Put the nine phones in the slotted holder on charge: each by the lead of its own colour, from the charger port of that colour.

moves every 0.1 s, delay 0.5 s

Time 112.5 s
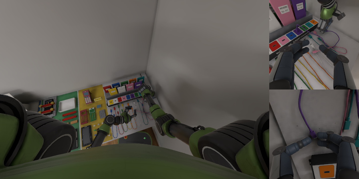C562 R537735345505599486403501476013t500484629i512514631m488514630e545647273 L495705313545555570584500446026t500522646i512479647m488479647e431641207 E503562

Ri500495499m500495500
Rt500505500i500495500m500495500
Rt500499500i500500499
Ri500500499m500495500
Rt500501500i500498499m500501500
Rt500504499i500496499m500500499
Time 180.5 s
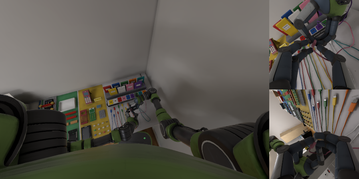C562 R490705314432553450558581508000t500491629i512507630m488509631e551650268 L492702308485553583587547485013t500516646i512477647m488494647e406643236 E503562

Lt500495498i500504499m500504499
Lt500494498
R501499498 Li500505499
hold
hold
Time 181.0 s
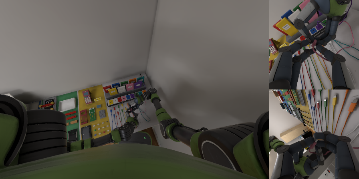C562 R490705314432553450558581508000t500492629i512507630m488509630e551649268 L492702308485554583587547485009t500515645i512478647m488500646e406643237 E503562

R500500498 Lm500502499
hold
hold
hold
hold
hold
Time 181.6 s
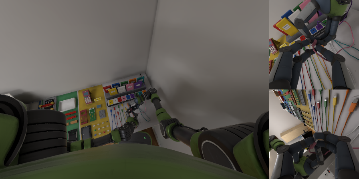C562 R490705314432553449557582508000t500492629i512507630m488509630e551649268 L492702308485553583587547486004t500513645i512480646m488503645e406643237 E503562

hold
hold
hold
hold
Ri500500501m500495497
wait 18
Rt500502499m500496498
Rt500501500m500499500
Rt500499500i500501500m500501500
Rt500498500i500502500m500502500
Rt500496500i500504500m500504500
Rt500495500i500505500m500505500
Rt500490501i500510500m500508500
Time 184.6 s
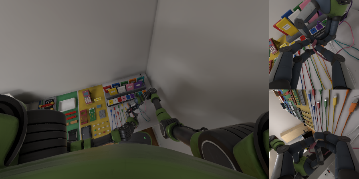C562 R490705314432553449557582508000t500492629i512507631m488509631e551649268 L492702308485554583587547486004t500512645i512480646m488503645e406643237 E503562

Rt500489502i500507500m500507500
Rt500489502m500503500
Rt500490502i500501500
R500499499t500491502m500499500 Lt500497499i500506498
R501498503 Lt500496499i500508498m500503499
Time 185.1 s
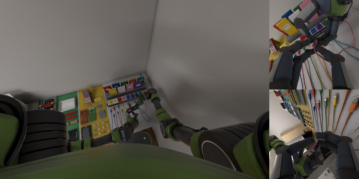C562 R490705314432553449557582508008t500489628i512513631m488514631e551649268 L492702308485553583587547486003t500511644i512479646m488502645e406643237 E503562

R502497506t500494503 Lt500496498
R502497507t500495503 Lt500496498m500504498
Rt500496503 Lt500499499i500507498m500502499
Rt500498503
Rt500499502 Lt500499500i500506499m500503499
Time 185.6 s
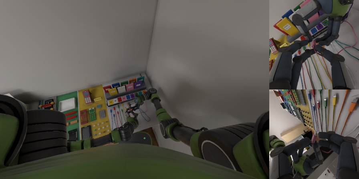C562 R490705314432553449557582508020t500480628i512517631m488518631e551649268 L491702308484553583587547486004t500510644i512476647m488502645e406643237 E503562

Rt500500502 Lt500499500i500505499m500502499
Rt500504499
Rt500505498 Lt500497499i500502499m500503498
Rt500500498i500504500m500504500 Lt500496499i500503499m500504498
R502499501 Lt500495498
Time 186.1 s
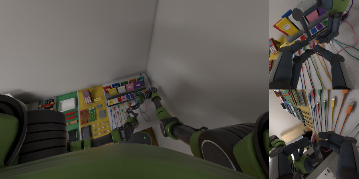C562 R491704316432553449557582508023t500477631i512517631m488517631e551649270 L492702308485553583587547486000t500509643i512482646m488503646e406643236 E503562

R503499502m500503500 Lt500495498i500503499m500505497
R504499505501499498500 Lt500494498i500503499m500506497
R505498507501499496500 Lt500494497i500503499
R503497508502497492500 Lt500493497i500503499m500507496
R501496506503495487500 Lt500493497i500503499m500508496
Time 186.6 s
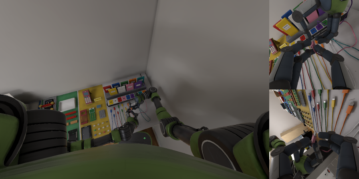C562 R491704316432553449557582508023t500479630i512519631m488520631e551649270 L492702308485553583587547486000t500508643i512485645m488502646e406643236 E503562

R498494504504493483500 Lt500492496i500503499
R496494502505492479500 Lt500492496i500503499m500509495
R494493501506492477500 L500499499t500491496i500503499m500510495
R494493500506492477500
R494493500506492477500 Lt500490495i500503499m500511494
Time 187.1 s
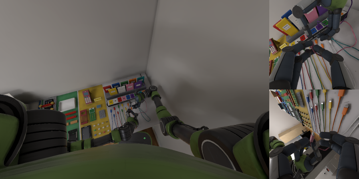C562 R492704318437558449562577511026t500478630i512521631m488521631e551648272 L492702308485553583587547486000t500506643i512489644m488502646e406643236 E503562

R494493500506492476500 Lt500490495i500503499m500512493
R494494500506491476500 Lt500489494
R494495499506491476500
R494497498506491477500
R493498497506491477500 Lt500490495
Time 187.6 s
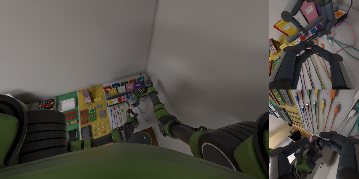C562 R491702319462576448580555523026t500478630i512521631m488521631e548648271 L492702308485553583587547486000t500504642i512493643m488502646e406643236 E503562

R493499496506492476500
R493500495506492476500
R494500495506492476500
R494501495506491477500
R494501495506491477500
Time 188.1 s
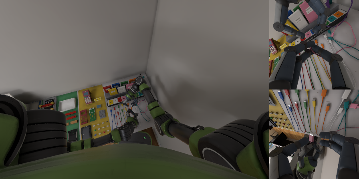C562 R489701319495587451589526537026t500478630i512521631m488521631e542647274 L492702308485553583587547486000t500504642i512494642m488502645e406643236 E503562

R494501495506491478500
R497503494505493481500
R499505494504495485500
R502506495
R503505496
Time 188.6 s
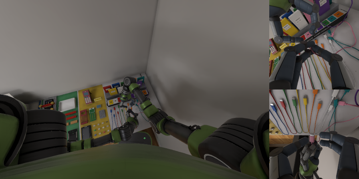C562 R487702318528587459588494547026t500478630i512521631m488521631e534644277 L492702308485553583587547486000t500503642i512494642m488502645e406643236 E503562

hold
R502502498500499500500
hold
R501500499
hold
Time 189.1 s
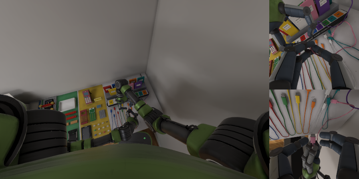C562 R487703316547582466582475552026t500478630i512521631m488521631e529642277 L492702308485553583587547486000t500503642i512494642m488502645e406643236 E503562

hold
hold
hold
R502499498
hold
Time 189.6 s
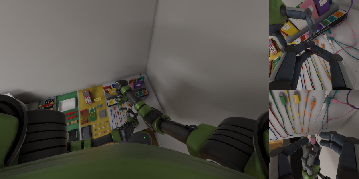C562 R487704316547581466581475553026t500478630i512521631m488521631e529642277 L492702308485553583587547486000t500503642i512494642m488502645e406643236 E503562

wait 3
R500500498502500500500
R500501498503499500500
R499502497504498501500
R499502497504498501500
hold
hold
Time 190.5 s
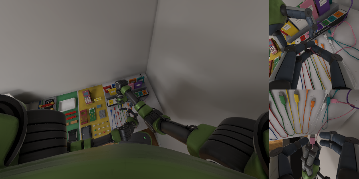C562 R488704316547581466581475553026t500478630i512521631m488521631e529643277 L492702308485553583587547486000t500503642i512494642m488502645e406643236 E503562

hold
R501500499501500500500t500505500i500496500m500496500
Ri500495500m500495500
Rt500505500i500495500m500495500
Rt500505500i500495500m500495500
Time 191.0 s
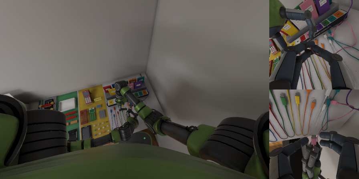C562 R487705316547583470580474553026t500478630i512521631m488521631e530644275 L492702308485553583587547486000t500503642i512494642m488502645e406643236 E503562

Rt500505500i500495500m500495500
Rt500505500i500495500m500495500
Rt500505500i500495500m500495500
Rt500505500i500495500m500495500
Rt500505500i500495500m500495500
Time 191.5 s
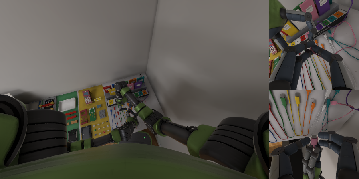C562 R487705315547583471580473553016t500483630i512516631m488516631e530644275 L492702308485553583587547486000t500503642i512494642m488502645e406643236 E503562

Rt500500499i500495499m500499499
Rt500502498i500499499m500497498
Rt500504497i500499499m500496497
Rt500505497
Ri500499499
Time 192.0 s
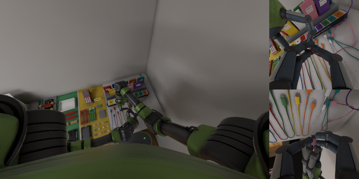C562 R487705315547583471580473553004t500489630i512510631m488511632e530644275 L492702308485553583587547486000t500503642i512494642m488502645e406643236 E503562

Rm500495497
Lt500488494i500504499m500514493
Lt500485491i500507497m500517490
Lt500482488i500509496m500519488
Lt500479486i500512494m500522486
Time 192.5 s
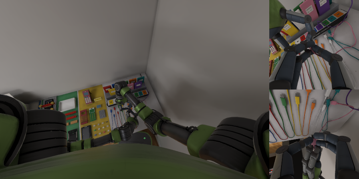C562 R487705315547583471580473553003t500489630i512507630m488512632e530644275 L492702308485553583587547486000t500503642i512494642m488502645e406643236 E503562

Lt500477484i500513493m500524484
Lt500475481i500515491m500525482
Lt500476482m500524483
Lt500480486i500513493m500518488
Lt500487492i500509496m500511493
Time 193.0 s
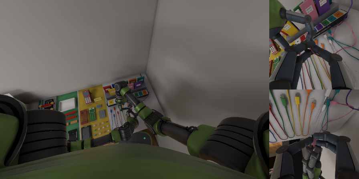C562 R487705315547583471580473553003t500489630i512506629m488512632e530644275 L492702308485553583587547486000t500502641i512495642m488503645e406643236 E503562

Lt500490494i500506497m500508495
Lt500498499i500501500m500499499
Lt500513504i500491503m500482504
Lt500524507i500484505m500471505
Lt500524507
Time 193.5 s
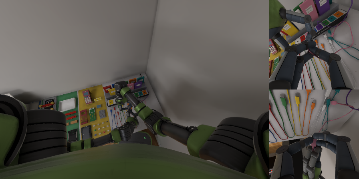C562 R487705315547583471580473553003t500489630i512506629m488512632e530644275 L492702308485553583587547486000t500496638i512497641m488511640e406643236 E503562

Li500487504m500473507
Lt500514504i500491502m500480505
Li500494501
Lm500492501
Li500499500m500493501
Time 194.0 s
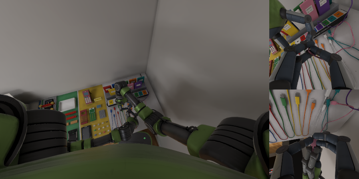C562 R487705315547583471580473553003t500489630i512506629m488512632e530644275 L492702308485553583587547486000t500503639i512488644m488503640e406643236 E503562

Lm500493502
Li500501500m500493502
Li500502500
hold
Li500503500m500493502
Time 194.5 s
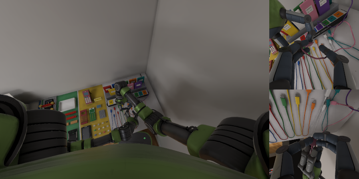C562 R487705316547583471580473553003t500489630i512506629m488512632e530644275 L492702308485553583587547486026t500522646i512476647m488481646e406643236 E503562

Li500503499
Li500503499
Lt500504500i500499499m500488502
L500499499t500510500i500491499m500481501
L499498498t500504500i500496500m500486502
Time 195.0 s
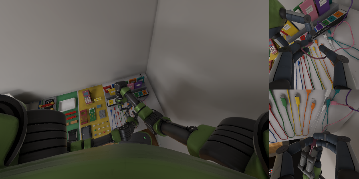C562 R487705316547583471580473553003t500489630i512506629m488512632e530644275 L492702308485553583587547486027t500522646i512477647m488480646e406643236 E503562

L498497498t500509500i500488500m500483500
Rt500503499i500501501 L498496497t500513500i500480499m500490499
Lt500513500i500478499m500494499
Li500486499m500498499
L500497496499500500500i500498501
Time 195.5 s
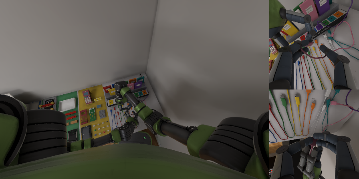C562 R487705316547583471580473553003t500489630i512506629m488512632e530644275 L492702308485553583587547486038t500528646i512475646m488470647e406643236 E503562

L501495494497500499500i500504501
L502490489493500498500
L502486484489500497500
L503484481487500496500
L502483480486500496500i500501500
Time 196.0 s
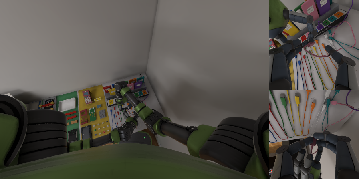C562 R487705315547583471580473553003t500489630i512507630m488511631e530644275 L491701307485553583587547486068t500541646i512454646m488459647e405643236 E503562

R504501500501500502500 L502486483488500496500
R509502502502500504500 L502489487491500497500t500496500i500504500m500504500
R518506506504500507500 L502493492t500488500i500512500m500512500
R527508509505499509500 L502496495i500512500m500512500
R534511512507499511500 Lt500488500i500512500m500512500
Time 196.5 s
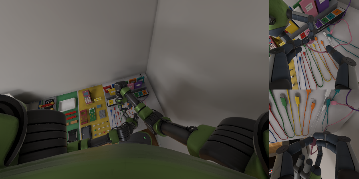C562 R487705315547583471580473553003t500489630i512507630m488511631e530644275 L491697302487563577589542480066t500542646i512458647m488459646e402641235 E503562

R537512514508499513500 Lt500489500i500512500m500512500
R539513514508499514500t500504498 Lt500494500i500505500m500505500
R539514514508499514500 Lt500495500i500505500m500505500
R537515514508499514500 Lt500496498i500503499
R534516514508499513500 Lt500487495i500510497m500510497
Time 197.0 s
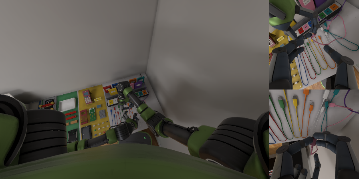C562 R492707318541588475582477553003t500489630i512507630m488511631e536647271 L492694298489571570590537477046t500532646i512468647m488468647e402641234 E503562

R530519513508499512500 Lt500496499i500503499m500503499
R526522512508499512500 Lt500490497i500508498m500508498
R522525511507499511500m500495498 Lt500506503i500497502m500497502
R520526511507499511500i500500499 Lt500506502
R518526510506499510500t500504497
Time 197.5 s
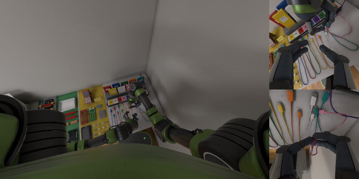C562 R506712324524596484585487552003t500489630i512507630m488511631e546650263 L492694298489571570590537477028t500522645i512477646m488477646e401641234 E503562

R517524510506499510500
R513519508505500508500
R510514506504500506500
R506508503t500504498
hold
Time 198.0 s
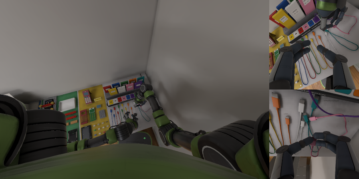C562 R515721329509599494585495552003t500489630i512507630m488512631e550651260 L492694298489571570590537477023t500520645i512480647m488480647e401641234 E503562

Ri500499500
hold
hold
hold
hold
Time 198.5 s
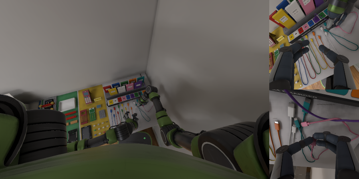C562 R519728332500600499585500552003t500489630i512507629m488512632e552651260 L492694298489571570590537477026t500522645i512479647m488479647e401641234 E503562

R500500499
hold
hold
hold
R500502499
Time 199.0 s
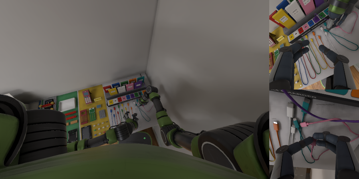C562 R519728332500600499585500552003t500489630i512506629m488512632e552651260 L492694298489571570590537477026t500522645i512479647m488479647e401641234 E503562

R500505500501500500500
R500509500
R500510499
R501509498
R501507496
R502506496
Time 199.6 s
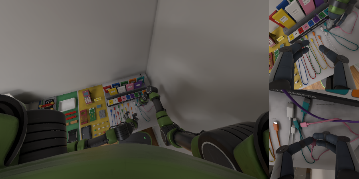C562 R519729332500600500585500552003t500489630i512506629m488512632e552651260 L492694298489571570590537477026t500522645i512479647m488479647e401641234 E503562

R502506496
R502505497
R501504497
R501503498
hold
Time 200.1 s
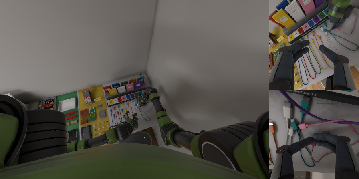C562 R519732332500600500585500552002t500489630i512506629m488512632e552651260 L492694298489571570590537477026t500522645i512479647m488479647e401641234 E503562

R500501499
hold
hold
R500499499 L500500499501503502500
R500496499 L499501499502506504500
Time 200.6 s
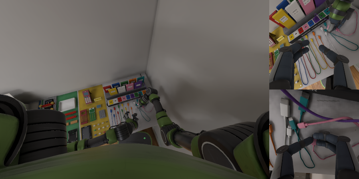C562 R520734331500600500585500552002t500490630i512506629m488512632e552651260 L492694298489571570590537477026t500522645i512479647m488479647e401641234 E503562

R501491498 L498502499504512508500
R501485496m500493496 L496503499506518511500
R501478493 L495504499507522513500
R499474490498502500500 L495504499508525515500
R494473487494504500500 L495504499508525515500
